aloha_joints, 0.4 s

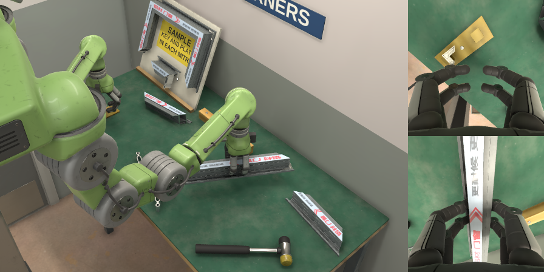R joints -10 14 41 49 133 130 82, 579 -111 83, 0 0 -100, 49 87 0, 14, tips 18 -15 146, 18 16 146, -18 16 146, -18 -15 146. L joints 32 -22 72 52 46 -128 157, 417 403 70, 0 -1 -100, 79 -61 0, 20, tips 18 18 131, 18 -18 131, -18 -18 130, -18 18 130. Torso joints 793. Base. Camera -118 -808 1119, 47 57 -68, 77 -63 0
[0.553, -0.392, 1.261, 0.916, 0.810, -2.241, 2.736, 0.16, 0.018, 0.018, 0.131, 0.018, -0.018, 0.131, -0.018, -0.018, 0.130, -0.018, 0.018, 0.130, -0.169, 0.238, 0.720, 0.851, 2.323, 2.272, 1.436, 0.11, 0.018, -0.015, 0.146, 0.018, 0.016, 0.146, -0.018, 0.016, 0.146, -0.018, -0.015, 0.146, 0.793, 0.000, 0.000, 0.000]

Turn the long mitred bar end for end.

[0.735, -0.394, 1.342, 0.779, 0.742, -2.140, 3.003, 0.16, 0.018, 0.018, 0.130, 0.018, -0.018, 0.130, -0.018, -0.017, 0.130, -0.018, 0.017, 0.130, -0.175, 0.287, 0.592, 0.952, 2.297, 2.310, 2.134, 0.00, 0.018, 0.011, 0.133, 0.019, -0.022, 0.122, -0.017, -0.021, 0.124, -0.017, 0.020, 0.127, 0.797, 0.000, 0.000, 0.000]
